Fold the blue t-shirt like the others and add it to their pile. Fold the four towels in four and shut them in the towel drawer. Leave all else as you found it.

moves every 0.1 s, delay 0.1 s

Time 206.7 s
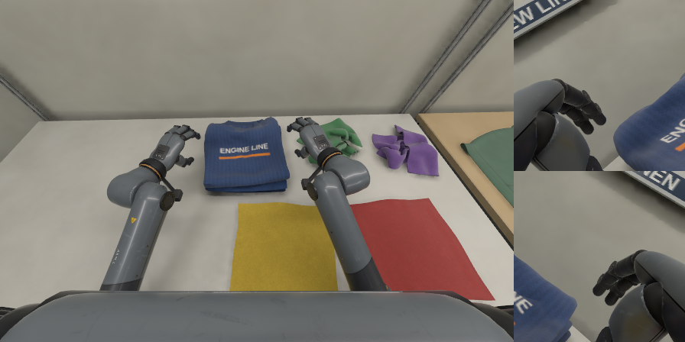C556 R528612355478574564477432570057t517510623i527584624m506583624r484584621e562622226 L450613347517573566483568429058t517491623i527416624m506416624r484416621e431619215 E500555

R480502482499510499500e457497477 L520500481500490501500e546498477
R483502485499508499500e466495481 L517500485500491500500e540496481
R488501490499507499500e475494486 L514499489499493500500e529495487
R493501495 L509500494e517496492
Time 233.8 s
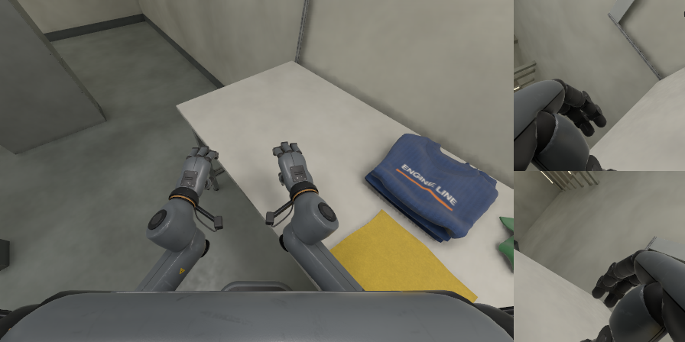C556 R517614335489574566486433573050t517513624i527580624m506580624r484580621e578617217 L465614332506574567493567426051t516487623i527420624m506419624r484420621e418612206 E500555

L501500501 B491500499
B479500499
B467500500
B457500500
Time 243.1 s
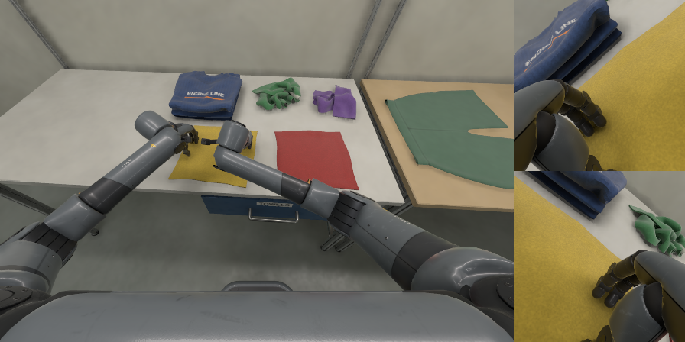C556 R484641369500600500513500599050t517513624i527580624m506580624r484580621e554601290 L436641376500600500486500401051t516487623i527420624m506420624r484420621e397596269 E500555

R500503500 Li500500501
R500504500 Lm500501501
L500504500t501499501i500501501
Rm500500501 L500505500
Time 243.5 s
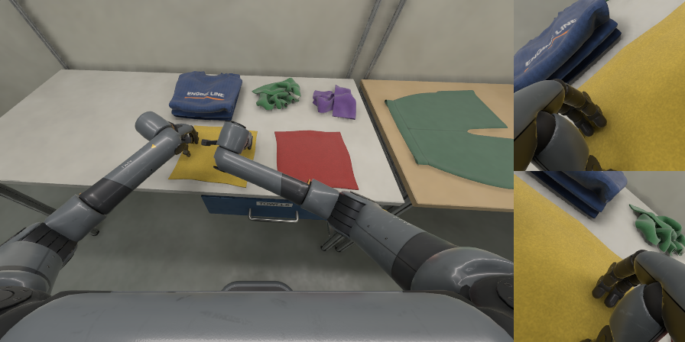C555 R484642369500600500513500599049t517514623i527580624m506580624r484580621e553601291 L436641376500600501486501401050t516487624i527420625m506420625r484420621e397596269 E500555

Lt501499500
Rt499499500i500500501
Li500500499
R501504501 Lt501499500
Rt500498500
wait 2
Rt500505501i499494500m500495500r500495500 Lt500495500i500505500m500505500r500505500
Rt500505500
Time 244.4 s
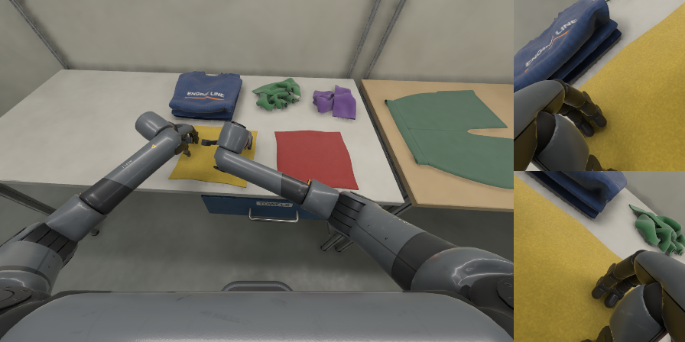C555 R484642369500600501513499599048t517514624i526579625m506579625r485579621e553601291 L436641376500600501486501401049t517486624i526421624m506421625r484420621e397596269 E500555

Ri499494499m500494500r500495500 Lm500505500r500505500
Rt500505500i499493500m500495500r500495500 Lt500495500i500504500m500505500r500505500
Rt500504500i499494500m500495500r500495500 Li500504500m500505500r500505500
Rt500504500i499494500m500495500r500495500 Lt501496500i500504500m500505500r500505500
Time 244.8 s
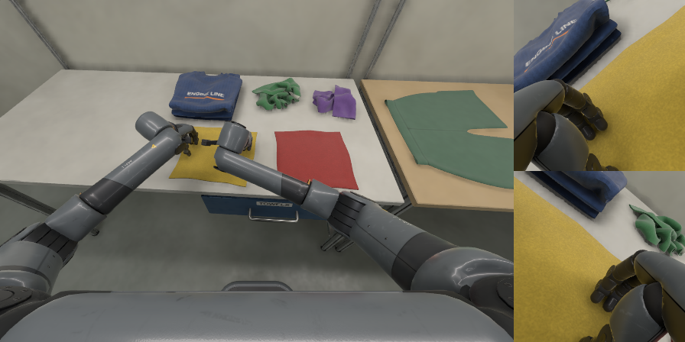C555 R484642369500600500513500599037t517518624i526571625m506572625r485572621e553601291 L436641376500600501486501401039t516482624i526426624m506427625r485427621e397596269 E500555

Rt500505500i499492499m500495500r500495500 Lt501495500i500504500m500505500r500504500
Rt500506500m500495500r500495500 Li500504500m500505500r500504500
Ri499493500m500495500r500495500 Lt500495500i500504500m500505500r500504500
Rt500506500i500495500m500495500r500495500 Lt500495500i500504500m500505500r500504500
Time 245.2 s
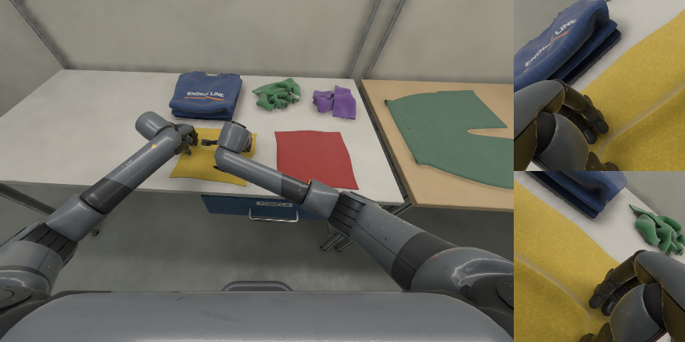C555 R484642369500600500513500599027t517521624i525564625m506566625r486566621e553601291 L436641376500600501486501401031t517479624i526431624m506433624r486433621e397596269 E500555

Rt500507500i499495500m500495500r500495500 Lt500494500i500504500m500505500r500504500
Rt500507500i499493500m500495500r500495500 Lt500494500i500504500m500505500r500504500
Rt500507500m500495500r500495500 Lt500494500i500504500m500505500r500504500
Rt500508500i499493500m500495500r500495500 Lt500494500i500504500m500505500r500504500
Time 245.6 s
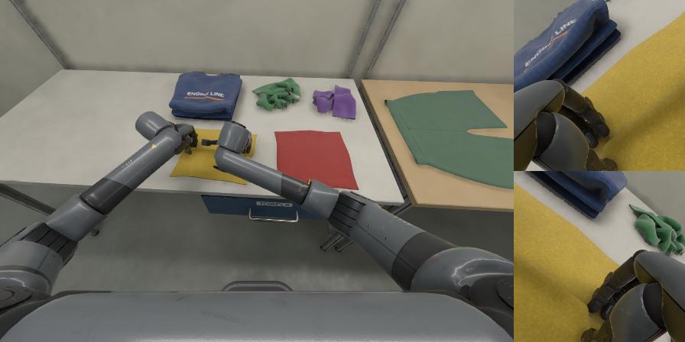C555 R484642369500600500513500599016t516526624i524558626m506560625r486560621e553601291 L436641376500600501486501401021t516474624i525435625m506438625r486437621e397596269 E500555

Rt500508499i499492499m500495500r500495500 Lt500493499i500504500m500505500r500504500
Rt500509499i499492499m500495500r500495500 Lt500493499i500505500m500505500r500504500
Rt501504499i499492498m500494500r500495500 Lt500493500i500505500m500505500r500505500
Ri500496499m500494500r500495500 Lt500495500i500505500m500505500r500505500
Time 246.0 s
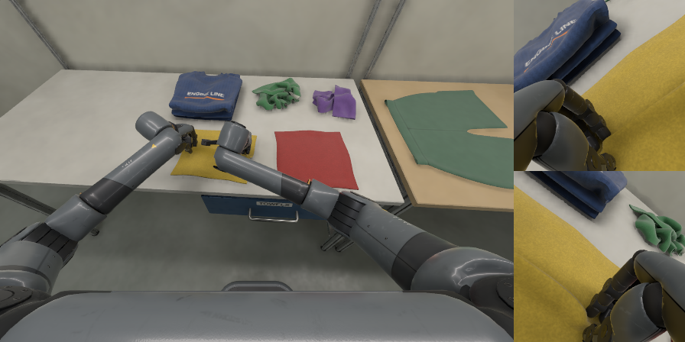C555 R484642369500600500513500599008t516529625i524553626m506555625r487554621e553601291 L436641376500600501486501401011t517469624i525440625m506444625r486442621e397596269 E500555

Rm500494499r501494500 Lt500494500i499505500m500506500r500505500
Rt501506499i500496499m500498499 Lt500497499i499506499m500506499r500505500
Rt502522494i499488495m500495497 Li499506499m500506499r500505500
Rt504536485i498479490m500491494 L498505500i499506500m500506499r500505500
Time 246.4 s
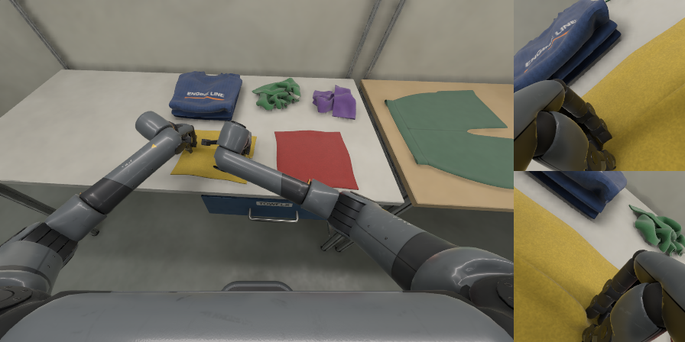C555 R484642369500600501513499599006t516529624i524552625m506552625r487549621e553601291 L436641376500600501486501401005t517468624i524445625m506449625r487449621e397596269 E500555

R501504500t507546477i498473486m500488493 Li499505500
R501504501 Li499507499
Rt507533481 Lt502481494i499510495m500505497r500501500
Rt507528484m500490495 L499505499t504466486i499518491m500509494
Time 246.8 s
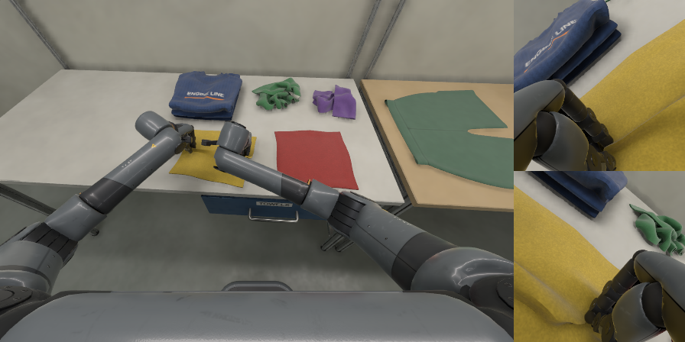C556 R484642369500600500513500599000t514546620i523545623m506549623r487548621e553601290 L436641376500600501486501401002t517469624i524450625m506452625r487452621e397596269 E500555

R500503500 Lt506454477i498524487m500513492
R500504501
Rt508529484i498479488m500488494 Lt507457477
Rt508529483
R501505501 Li498526487
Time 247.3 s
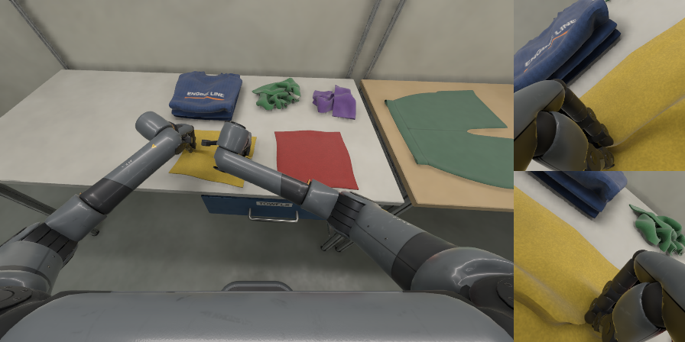C555 R484642369500600501513499599000t514546620i523545623m506549624r487548621e553601291 L436641376500600501486501401000t516466624i524448625m506450625r487452621e397596269 E500555

Lm500515492
R500504501 Lt507457477
R500504501499501500500 Li498526486
hold
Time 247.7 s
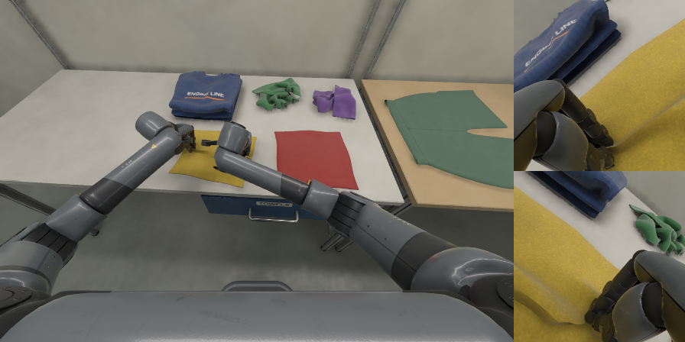C555 R484642369500600500514500599000t514546620i523545623m506549624r487548621e553601291 L436641376500600501486501401000t516466624i524449625m506451625r487452621e397596269 E500555

L498506500
hold
R501505501 L499505500
Rt508529483m500488493
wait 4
R500504501
hold
hold
Rt507525486i499483491m500492495r500503500
Rt504504498i500503500m500508501r499512501
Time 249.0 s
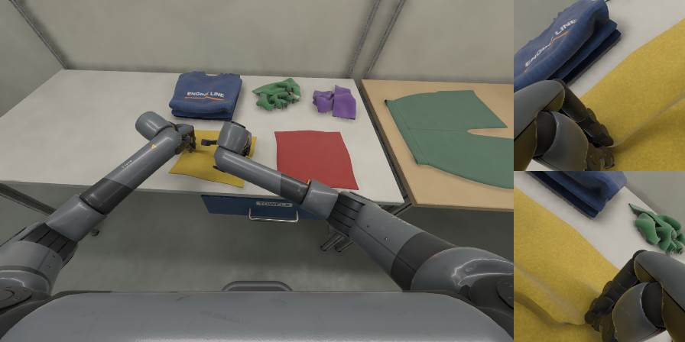C555 R484642369500600500514500599000t514546620i523545623m506549624r487548621e553601291 L436641376500600501486501401000t516466624i524449625m506451625r487452621e397596269 E500555

Rt501477504i503528504m500526503r497528501
Rt501466504i503532502m500528502r497529500
Ri503530500m500524500r498521499
Rt502479500i502525497m500521498
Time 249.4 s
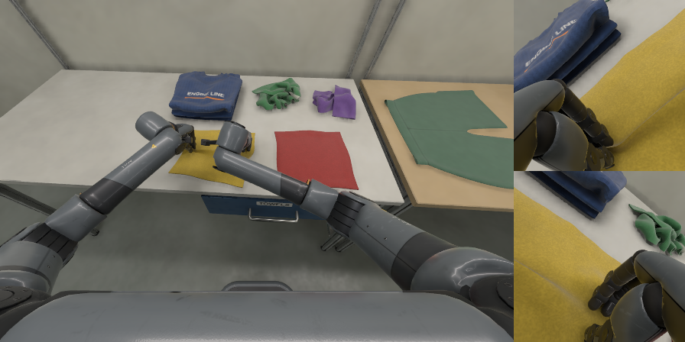C555 R483642369500600500514500599036t515520624i526572625m506573625r485578622e553601291 L436641376500600501486501401000t516466624i524449625m506451625r487452621e397596269 E500555

Rt503487499i502519496m500517498
R501505501t503488499i501514497m500513499
Rt502490500i501507499
Rt500498501i500499502m500506501r500499500
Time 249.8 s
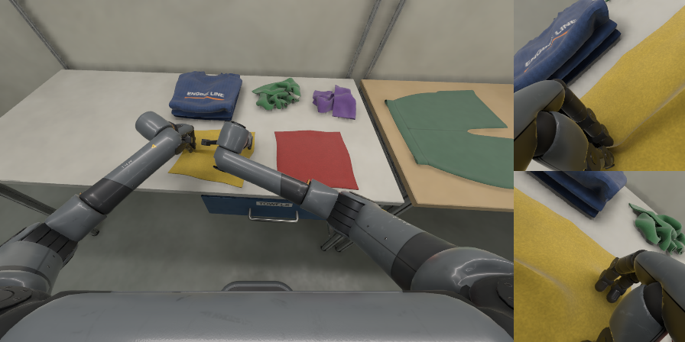C555 R484642369500600500514500599062t518511623i528591622m506588623r484581621e553601291 L436641376500600501486501401000t516466624i524449625m506451625r487452621e397596269 E500555

Rt500512500i499489503m500498502
R500504500t501527496i498481501m500492501
Rt503539489i498475498m500487499
Rt503533490i498479497m500487499r500498500
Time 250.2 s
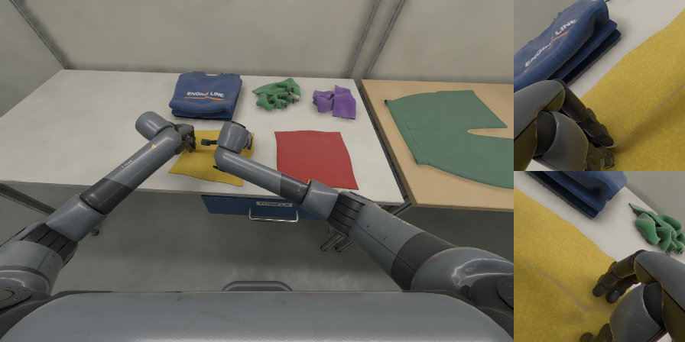C555 R484642369500600500514500599026t518535620i526575624m506581623r484580621e553601291 L436641376500600501486501401000t516466624i524449625m506451625r487452621e397596269 E500555

Rt501515496m500491500r501494500
Rt499498503i500494500m500494501r501491500
Rt498491505i500498501m500496501r501491500
Rt498491505r501493500
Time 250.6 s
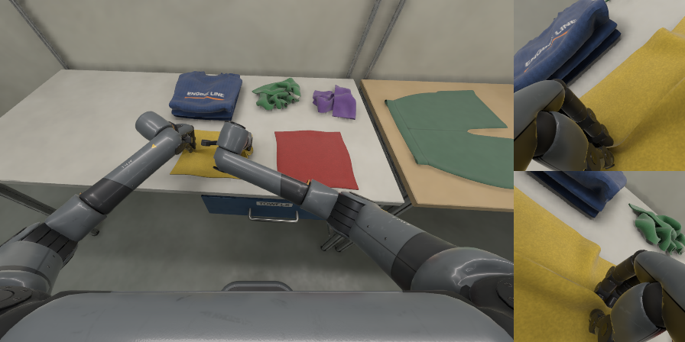C555 R484642369500600501514499599009t519544618i525566624m506572623r485571621e553601291 L436641376500600501486501401000t516466624i524449625m506451625r487452621e397596269 E500555

Rt498492503r500495500
Rt499495502i500501500
Rt499496501r500497500
Rt500496502
Rt500496502i500502501
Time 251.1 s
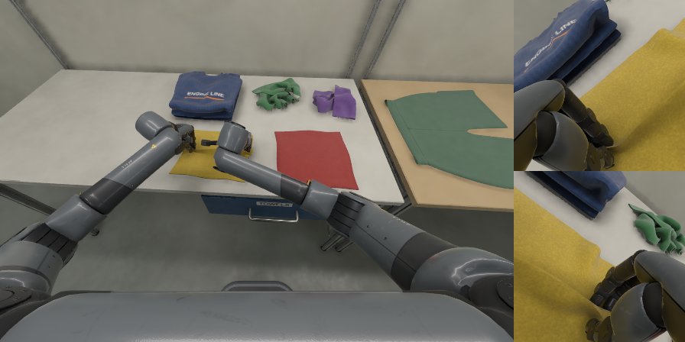C555 R484642369500600501514499599017t517536622i525567624m506572624r486565621e553601291 L436641376500600501486501401000t516466624i524449625m506451625r487452621e397596269 E500555

Rt500496501
hold
hold
R501504501
Rt500497501
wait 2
R500501500500500500500t499496501m500500501
R501500500501500499500t499492501i500504501m500501501r500504500
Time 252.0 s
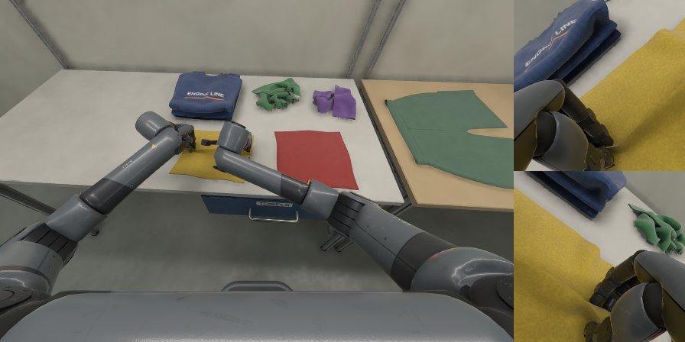C555 R484642369500600501514499599020t517533623i525568624m506572624r486565621e553601291 L436641376500600501486501401000t516466624i524449625m506451625r487452621e397596269 E500555

R501500500502500499500t500488500i501506500m500502500r499508500
R500498500502500500500t500488500i501506500m500503500r499509500
R499497500502500500500t500489500
R499497501502500499500t500494500
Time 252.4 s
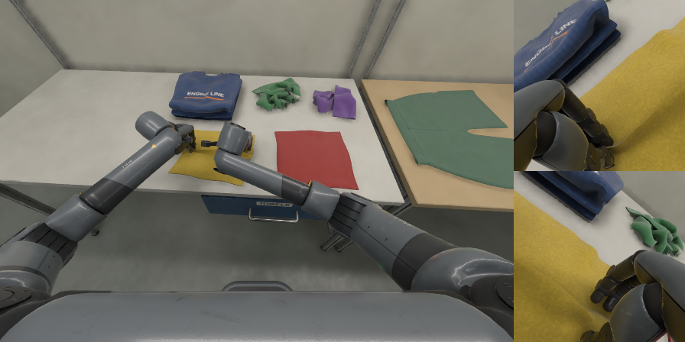C555 R484641369500600504514496599038t517520623i526574625m506575624r485574621e554602290 L436641376500600501486501401000t516466624i524449625m506451625r487452621e397596269 E500555

Rt500498500
hold
Rt500501500
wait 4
R499502501
hold
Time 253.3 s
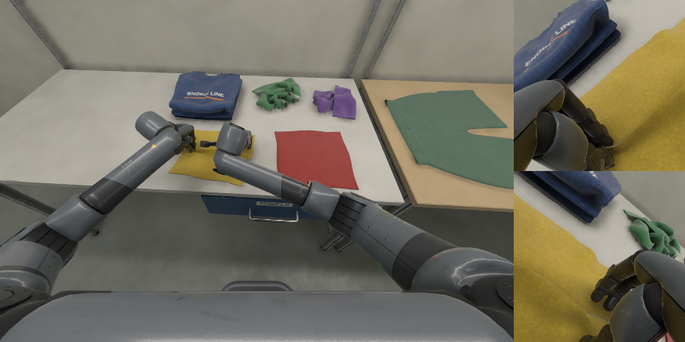C555 R484640369501600505514495599039t517519623i526574625m506575624r485575621e554602290 L436641376500600501486501401000t516466624i524449625m506451625r487452621e397596269 E500555

R499501501
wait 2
R500500498
R500500495
R500500494
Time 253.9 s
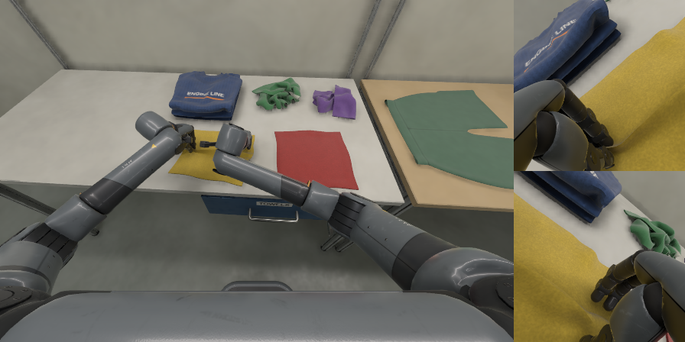C555 R483640368501600505514495599039t517519623i526574625m506575624r485575621e554602290 L436641376500600501486501401000t516466624i524449625m506451625r487452621e397596269 E500555

R499500495499499501500
hold
R499501500500500500500
hold
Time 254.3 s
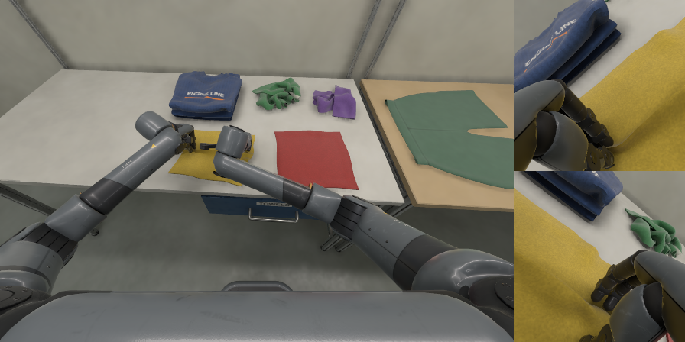C555 R483640366500600504513496599039t517519623i526574625m506575624r485575621e555603289 L436641376500600501486501401000t516466624i524449625m506451625r487452621e397596269 E500555

hold
hold
R500502501
R500503501
R500505501
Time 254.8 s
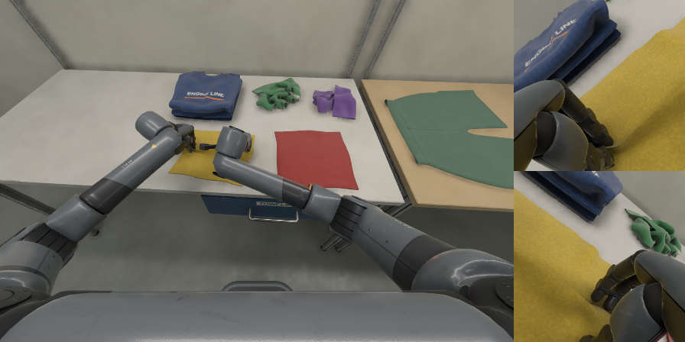C555 R483641366500600505513495599039t517519623i526574625m506575624r485575621e555603289 L436641376500600501486501401000t516466624i524449625m506451625r487452621e397596269 E500555

R500505501
R500505501
R500505501
hold
hold
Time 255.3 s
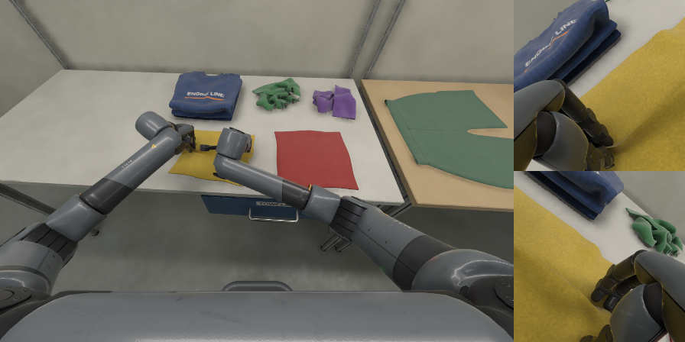C555 R483642366500600504513496599039t516519623i526574625m506575624r485575621e554603289 L436641376500600501486501401000t516466624i524449625m506450626r487452621e397596269 E500555

hold
Rt500504500i500495500m500495500r500494500
R500505501
Ri500495500m500495500r501494500
R501505501t501504500i500495500m500495500r501494500
Ri500495500m500495500r501494500
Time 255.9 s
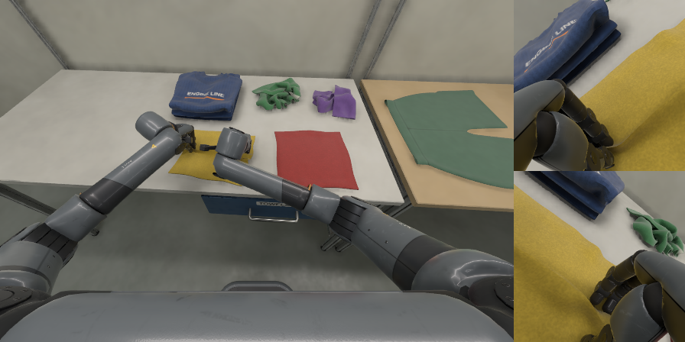C555 R483642366500600504513496599033t516520623i526569625m506570625r486568621e554603289 L436641376500600501486501401000t516465624i524449625m506450626r487452621e397596269 E500555

Rt501504500i500495500m500495500r501494500
Rt501504500i500495500m500495500r501494500
Rt501504500i499495500m500495500r501494500
Rt501505500i499494500m500495500r501494500
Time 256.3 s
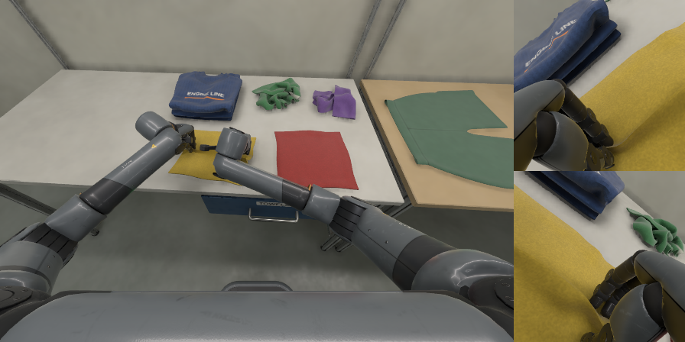C555 R483642366500600504513496599024t516522623i525564625m506563625r486561621e554603289 L436641376500600501486501401000t516465624i524449625m506450626r487452621e397596269 E500555

Rt500505500i499494500m500495500r501494499
Rt500505500i499494500m500495500r501494499
Rt500506500i499494499m500495500r501494500
Rt500506500i499493499m500495500
